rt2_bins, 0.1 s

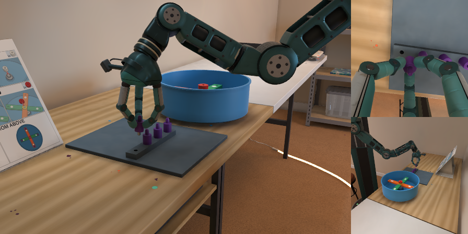R 177 560 92, 2 6 -100, 42 -91 -4, 16, tips 0 -16 152, 15 8 152, -15 8 152. Base. Camera -634 684 370, 92 -24 -31, -25 -97 1

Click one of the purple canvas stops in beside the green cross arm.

0 139 120 141 138 126 123 253 128 129 127 126 127 126 130 127 126 128 128 128
